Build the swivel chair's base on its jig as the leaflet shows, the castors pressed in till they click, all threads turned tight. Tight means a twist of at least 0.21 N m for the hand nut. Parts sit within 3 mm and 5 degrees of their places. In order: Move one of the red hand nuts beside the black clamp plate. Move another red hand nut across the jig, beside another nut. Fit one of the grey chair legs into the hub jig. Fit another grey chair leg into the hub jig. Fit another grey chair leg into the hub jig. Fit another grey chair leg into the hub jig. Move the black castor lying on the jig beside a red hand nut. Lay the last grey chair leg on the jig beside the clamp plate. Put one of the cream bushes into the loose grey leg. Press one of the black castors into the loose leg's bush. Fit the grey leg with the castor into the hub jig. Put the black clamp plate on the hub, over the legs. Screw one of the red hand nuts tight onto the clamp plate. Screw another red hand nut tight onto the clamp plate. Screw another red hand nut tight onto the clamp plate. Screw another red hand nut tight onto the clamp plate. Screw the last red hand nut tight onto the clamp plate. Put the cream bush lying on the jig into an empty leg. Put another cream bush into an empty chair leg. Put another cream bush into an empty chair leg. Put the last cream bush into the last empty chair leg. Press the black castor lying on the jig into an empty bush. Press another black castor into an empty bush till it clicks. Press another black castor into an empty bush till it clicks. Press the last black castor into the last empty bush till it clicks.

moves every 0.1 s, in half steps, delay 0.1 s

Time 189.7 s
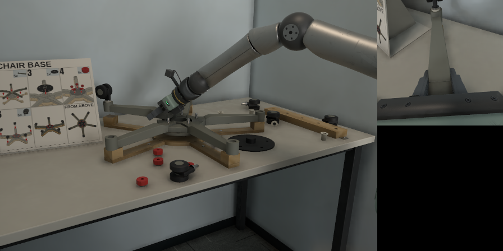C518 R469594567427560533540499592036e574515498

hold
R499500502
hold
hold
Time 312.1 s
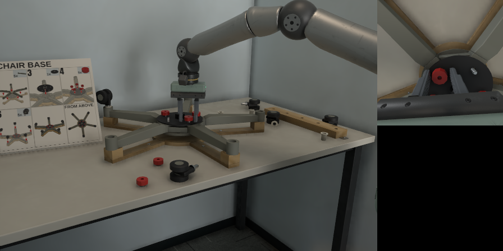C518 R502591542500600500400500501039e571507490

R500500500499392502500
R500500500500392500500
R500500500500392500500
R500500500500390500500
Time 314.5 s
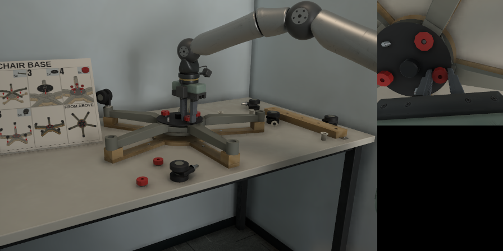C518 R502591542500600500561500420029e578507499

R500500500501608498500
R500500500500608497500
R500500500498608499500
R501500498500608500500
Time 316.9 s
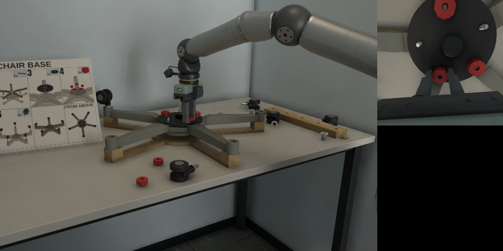C518 R502591542500600500554500584029e565510482

hold
R498498499
hold
R500500500500492500500
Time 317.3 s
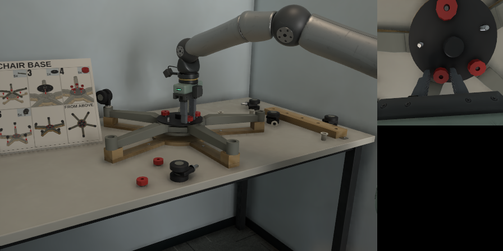C518 R502591542500600500554500584039e565510482

R500502500500454500500
R502500501500412500500
R502498501502394501500
R500500500499392502500
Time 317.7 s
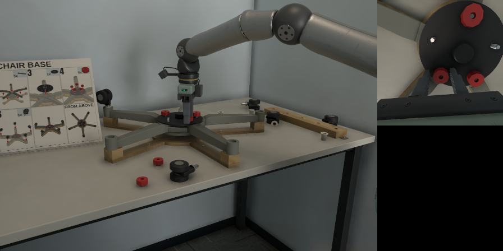C518 R502591542500600500501500600039e567509483

R500502500500392500500
R500500503500392500500
R498498499500392500500
R500500500500392500500
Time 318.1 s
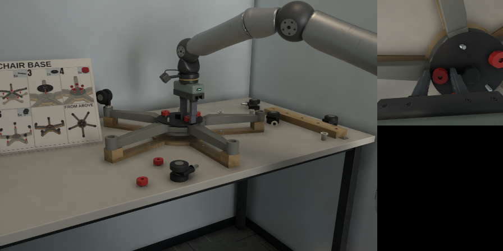C518 R502591542500600500434500575039e569508486

R501500498500390500500
R502500501500392500500
R500500500500392500500
R500500500500392500500
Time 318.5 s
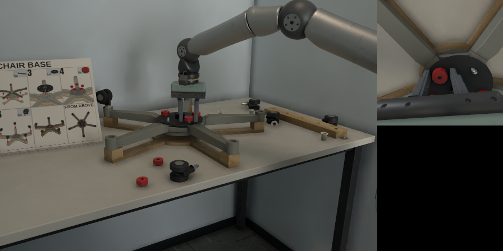C518 R502591542500600500400500490039e572507490

R500500500498392499500
R500500500498392499500
R500502500500392500500
R500500500499390502500
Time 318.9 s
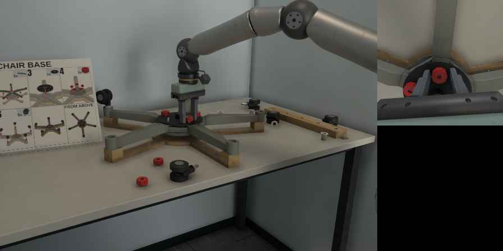C518 R502591542500600500440500420039e574507494

R500500500499392502500
R502500501500392500500
R501500498500392500500
R500500500500392500500
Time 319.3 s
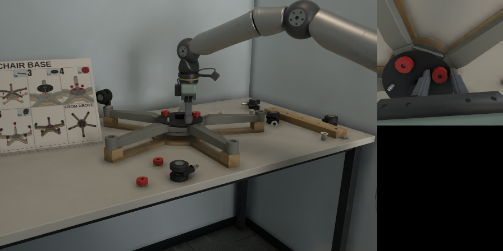C518 R502591542500600499520499402039e576507497

R500500500500392500500
R500500500500392500500
R500500500502392501500
R500500500500398503500
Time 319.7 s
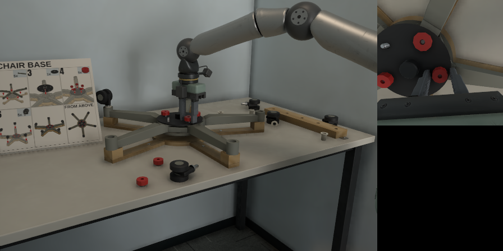C518 R502591542500600500586500449039e579508500

R500500500499438502500
R499500502500480500500
hold
R500500500500500500461
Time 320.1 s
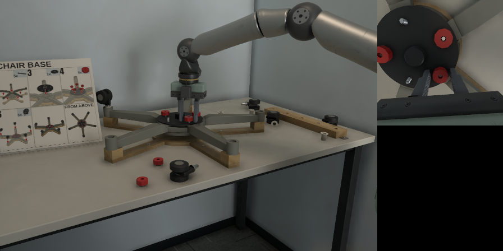C518 R502591542500600500597500475039e579508502

hold
hold
hold
R500500500500508500500
R500500500500546500500
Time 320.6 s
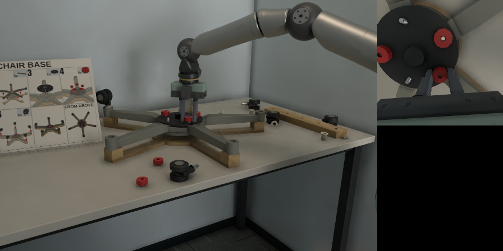C518 R502591542500600500597500474029e579508502

R498500499500588500500
R500500500500604500500e492496491
R500500500500608500500
R500500500500608500500
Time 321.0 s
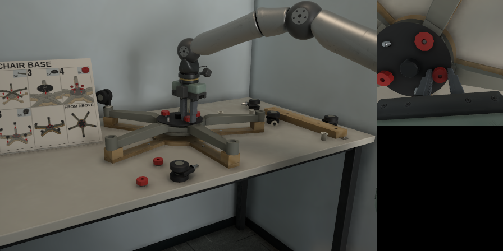C518 R502591542500600500561500421029e578507499

R500500500498608499500
R500500500498608499500
R498500499498608499500
R500500497498608499500
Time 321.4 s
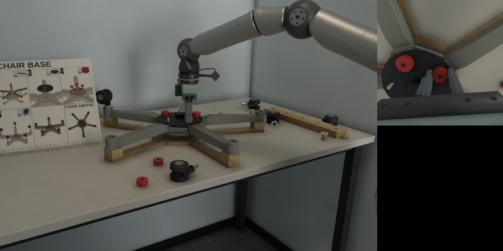C518 R502591542500600500493500400029e576507496

R500500497500608500500
R500500497498608499500
R500500497498606499500
R500500497500606500500
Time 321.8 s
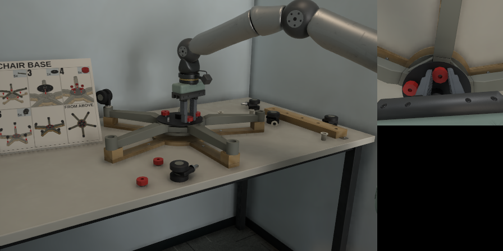C518 R502591543500600500415500447029e573507492

R500500497500608500500
R500500497498608499500
R500500497498608499500
R498500496500608500500
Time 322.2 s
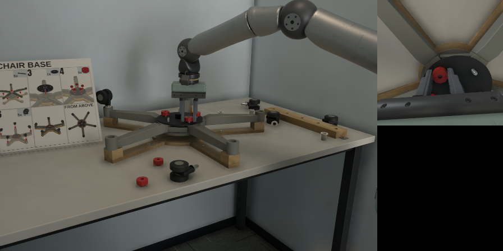C518 R502591543500600500404500526029e571507489

R497500497500608500500
R497500497498608499500
R497500497498606499500
R497500497500608500500
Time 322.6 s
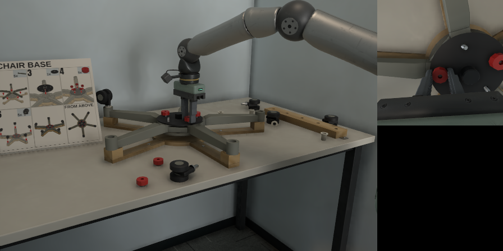C518 R502591543500600500455500589029e568508485

R497500497500600500500
R501500498500562500500
R501500498500522500500
hold
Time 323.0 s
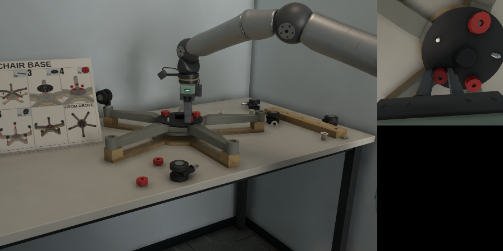C518 R502591543499600500510500599028e567509483

hold
R503500497498536499500
R503500497498564499500
R503500497498548499500
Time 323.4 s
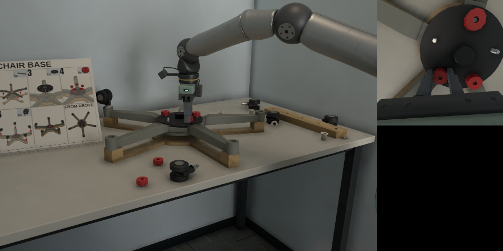C518 R502591543500600500528500596028e566510483

hold
hold
hold
R500500497500502500520
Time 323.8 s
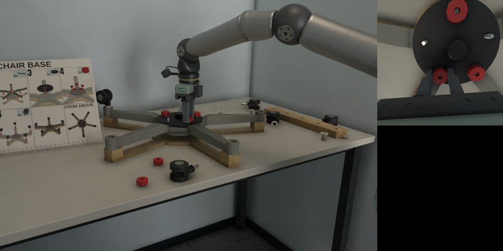C518 R502591543500600500541500591028e566510482

hold
R501500498
hold
hold
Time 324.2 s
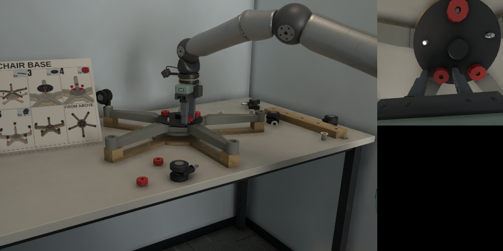C518 R502591542500600500542500591048e566509482

hold
R500490500
R500480497500498500504
R493472486499488502500
R487470470496474502500
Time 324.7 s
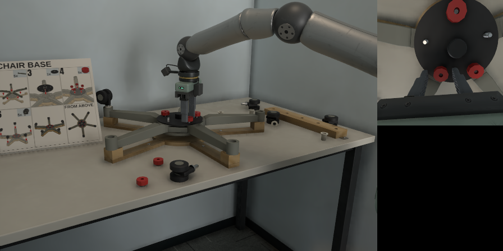C518 R502588542500600500540500592052e566507481

R477474445493456505500
R467486423492438509500
R460494406492426512500
R458498402494420513500
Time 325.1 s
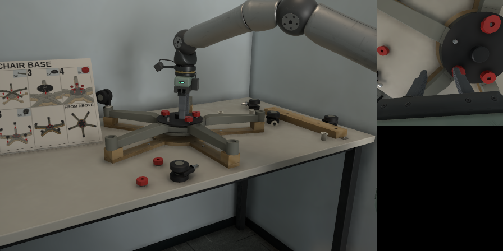C518 R496583528496600494502506600052e567501476

R458500399494418516500
R457502401494420519500
R462506407497424519500
R465510416498432517500
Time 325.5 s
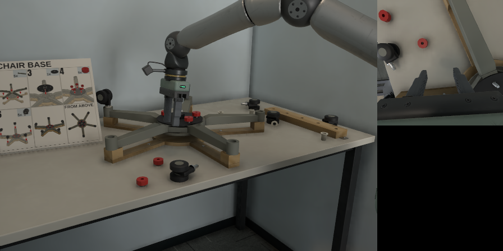C518 R487584506490598485443506582052e567497472

R473510437498450514500
R482508460498468509500
R493504481499484504500
hold
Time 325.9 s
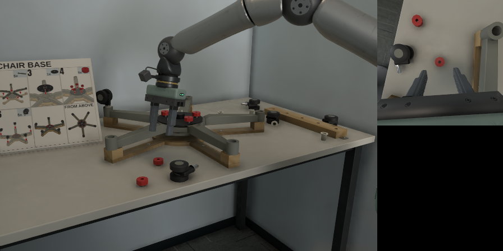C518 R481586493487597480418500558052e567498470

R500498500
hold
hold
hold
R498512499
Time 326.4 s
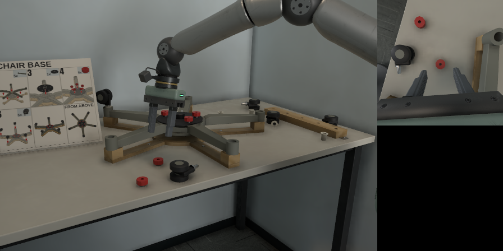C518 R481586493486597480418500557052e567498470

R497528497
R497548495
R497562495
R497564495
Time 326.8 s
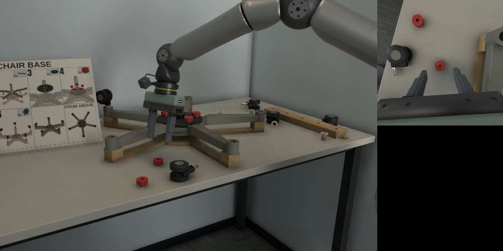C518 R481594492487597480418500557052e565502471

R497556495500502500500
R498544496
R500536497
R500524500
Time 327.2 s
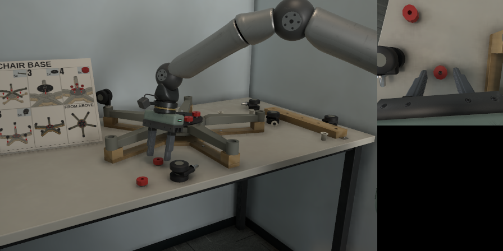C518 R480605491486597480418500558052e562508471

R500516500
hold
hold
R500500500500500500460
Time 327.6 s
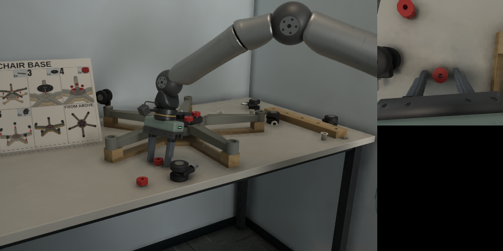C518 R480608491486597480418500558052e562509471

R500500500500500500460
R500500500500500500460
R500500500500500500490
R500500500500500500490
R500500500500500500490
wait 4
R500488500
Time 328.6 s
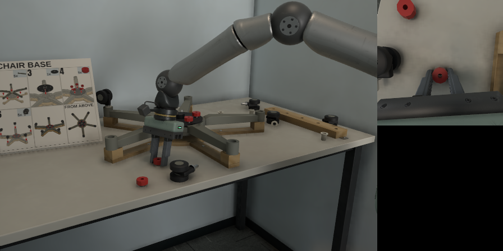C518 R480608491486597480418500558029e562509471

R500474503502496501500
R502456510505484504500
R504444520506468505500
R508434534511446509500
